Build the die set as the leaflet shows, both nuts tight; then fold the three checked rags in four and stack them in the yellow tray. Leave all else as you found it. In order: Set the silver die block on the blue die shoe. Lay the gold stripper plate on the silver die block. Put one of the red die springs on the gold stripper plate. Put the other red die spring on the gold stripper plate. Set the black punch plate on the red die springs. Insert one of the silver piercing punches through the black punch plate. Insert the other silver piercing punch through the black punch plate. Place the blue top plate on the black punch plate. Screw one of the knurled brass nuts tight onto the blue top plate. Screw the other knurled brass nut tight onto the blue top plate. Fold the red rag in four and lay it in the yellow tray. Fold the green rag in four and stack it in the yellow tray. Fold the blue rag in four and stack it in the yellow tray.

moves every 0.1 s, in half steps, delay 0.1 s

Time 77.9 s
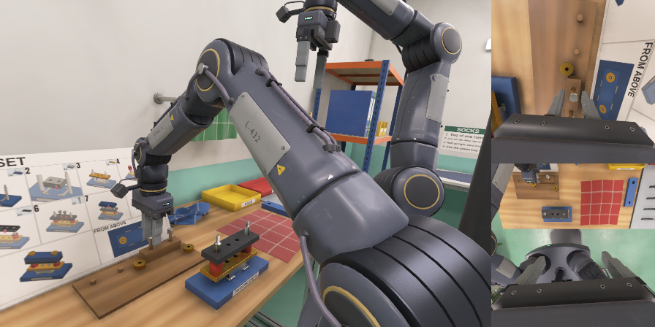C511 R534484393500600500553500585110e605457404 L447589396499600499421500561023e494489348

hold
hold
hold
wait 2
L502484498
L502466498
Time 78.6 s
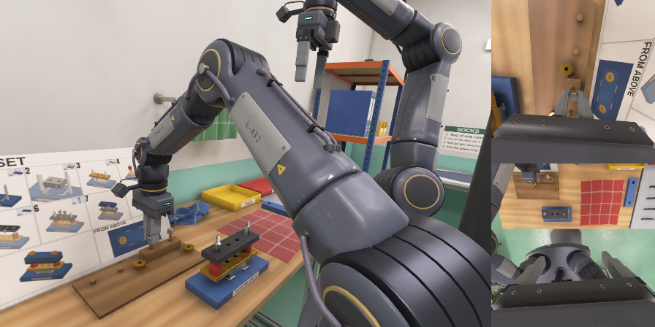C511 R534484393500600500553500585110e605457404 L447588396499600499421500561017e495489348

L502446498
L500432496
L504424494500500498500
L510418495
L520420493
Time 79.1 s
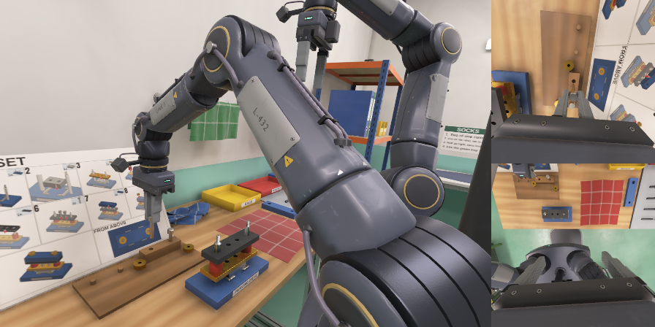C511 R534484393500600500553500585110e605457404 L448570396500600500421500561017e498481343

L533426490
L551444484
L567464479
L577480476
L579492474
